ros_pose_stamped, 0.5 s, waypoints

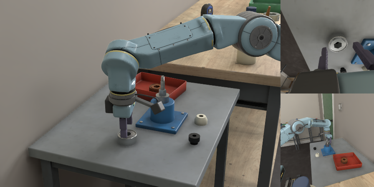R 653 365 44, 0 -1 -100, 23 -97 1, 61. Camera 262 1191 555, 35 -84 -41, -92 -38 -1
pose: {position: {x: 0.6534, y: 0.3651, z: 0.0437}, orientation: {x: 0.993, y: 0.115, z: 0.001, w: 0.006}}
gripper: {position: 0.0612}

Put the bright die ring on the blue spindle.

pose: {position: {x: 0.6530, y: 0.3627, z: 0.0166}, orientation: {x: 0.994, y: 0.111, z: 0.001, w: 0.006}}
